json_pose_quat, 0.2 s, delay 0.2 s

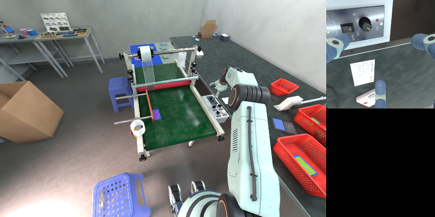R 680 -328 124, 33 -14 -93, 84 -41 36, 91, tips 0 -54 147, 46 27 147, -47 27 146. Base. Head -7 50. Camera 51 200 734, 64 -8 -77, -13 -99 0
{"arm": {"position": [0.680, -0.328, 0.124], "rotation": [0.149, 0.832, 0.523, 0.105], "gripper": 0.091, "thumb": [0.000, -0.054, 0.147], "index": [0.046, 0.027, 0.147], "middle": [-0.047, 0.027, 0.146]}, "base": [0.000, 0.000, 0.000], "head": [-0.130, 0.873]}

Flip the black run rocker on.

{"arm": {"position": [0.694, -0.331, 0.090], "rotation": [0.162, 0.805, 0.559, 0.113], "gripper": 0.092, "index": [0.046, 0.026, 0.147], "middle": [-0.047, 0.027, 0.147]}}
